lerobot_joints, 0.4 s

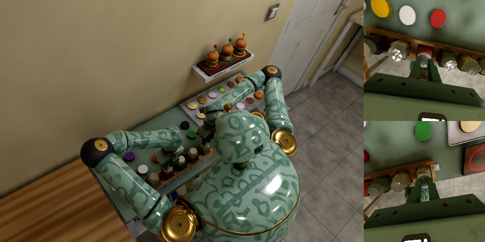R joints 116 44 -113 138 -114 87 -115, 330 -163 112, 0 0 -100, 0 -100 0, 18. L joints 118 20 -112 127 119 -80 124, 330 56 112, 0 0 -100, -1 -100 0, 18. Torso joints 316. Base. Camera -96 442 1144, 44 -44 -78, -62 -78 9
{"right_j1.pos": 116.1, "right_j2.pos": 44.3, "right_j3.pos": -113.0, "right_j4.pos": 137.6, "right_j5.pos": -114.1, "right_j6.pos": 87.5, "right_j7.pos": -114.8, "right_grip.pos": 16, "left_j1.pos": 118.0, "left_j2.pos": 20.0, "left_j3.pos": -112.0, "left_j4.pos": 127.1, "left_j5.pos": 119.5, "left_j6.pos": -79.5, "left_j7.pos": 124.1, "left_grip.pos": 17, "t1.pos": 316.1, "forward.pos": 0.0, "left.pos": 0.0, "turn_left.pos": 0.0}

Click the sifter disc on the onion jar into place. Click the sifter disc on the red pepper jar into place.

{"right_j1.pos": 116.6, "right_j2.pos": 42.5, "right_j3.pos": -112.0, "right_j4.pos": 132.6, "right_j5.pos": -111.7, "right_j6.pos": 88.0, "right_j7.pos": -118.6, "right_grip.pos": 50, "left_j1.pos": 118.7, "left_j2.pos": 21.9, "left_j3.pos": -111.5, "left_j4.pos": 124.4, "left_j5.pos": 122.6, "left_j6.pos": -81.2, "left_j7.pos": 119.6, "left_grip.pos": 46, "t1.pos": 316.4, "forward.pos": 0.1, "left.pos": 0.1, "turn_left.pos": 0.0}
